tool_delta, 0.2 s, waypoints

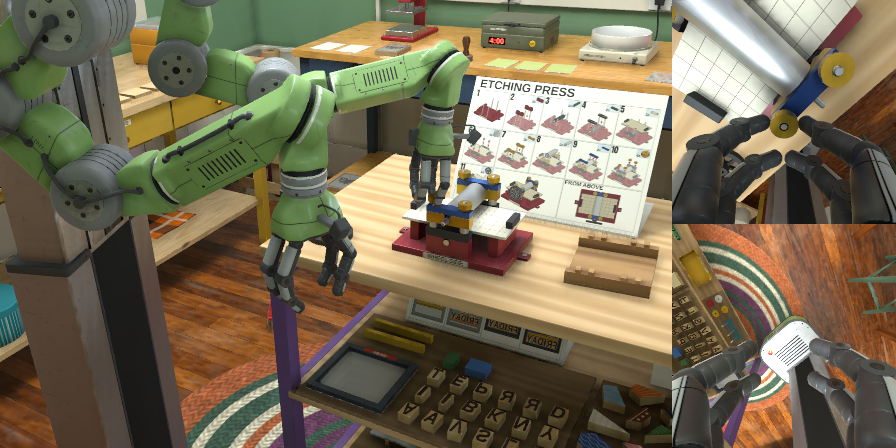R -55 518 873, 0 100 0, -81 0 -59, 48, tips 18 -32 146, 18 32 147, -18 32 146, -18 -32 147. L 153 578 1316, -11 99 -2, 13 0 -99, 26, tips 18 21 147, 18 -21 147, -18 -9 143, -18 9 143. Base. Camera 715, -2 43 90, 100 4 0

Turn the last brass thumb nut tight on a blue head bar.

R500500500500500500501t500499500i500500500m500500500r500500500 L503508500493499444513t500507500i500494500m500486503r500514503 B500500500
